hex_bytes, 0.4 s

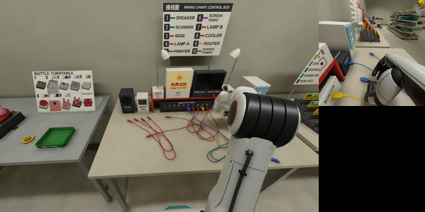R 513 579 645, 13 86 50, 96 1 -28, 15, tips 24 41 154, 24 93 157, 9 62 105, -14 57 94, -30 55 84. Base. Head -3 37. Camera 622, 0 60 80, 100 0 0

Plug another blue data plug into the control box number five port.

7FB8498C480C7E180CE46800800800800800800800800800800800800800800800800800800800800
